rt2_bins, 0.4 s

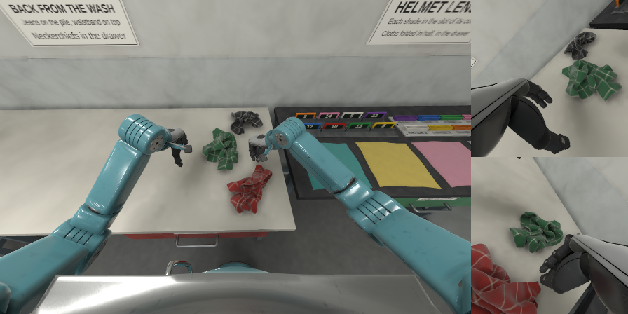R 515 -83 919, -7 -3 -100, 85 53 -7, 0, tips 13 39 123, 23 54 126, 4 53 125. L 479 186 993, 0 0 -100, -100 -4 0, 69, tips 15 -5 124, 21 -89 125, 4 -90 125. Base. Head 0 52. Camera 119 0 1434, 62 0 -79, 0 -100 0

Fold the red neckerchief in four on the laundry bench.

0 127 124 128 121 141 98 205 129 123 128 127 133 127 128 134 128 128 128 128 128 128 128 71 128 128 128 128 128 128 128 128 128 128 128 128 128 128
